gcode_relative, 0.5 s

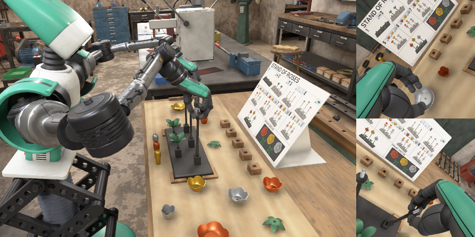R 500 -107 220, 0 0 -100, 100 2 0, 5, tips 15 38 124, 24 58 126, 6 58 125, -10 42 56, -22 42 51. L 540 319 165, 0 0 -100, -91 41 0, 25, tips 15 -27 124, 24 -67 125, 6 -67 125, -10 -40 66, -22 -39 59. Base. Camera 360 -895 598, 9 89 -44, 99 -12 -4

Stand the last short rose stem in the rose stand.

T1 G91 G1 X0.2 Y0.3 Z-6.1 A0.0 B0.0 C0.0 S0.0
T2 G91 G1 X0.0 Y0.0 Z0.0 A0.0 B0.0 C0.0 S24.5
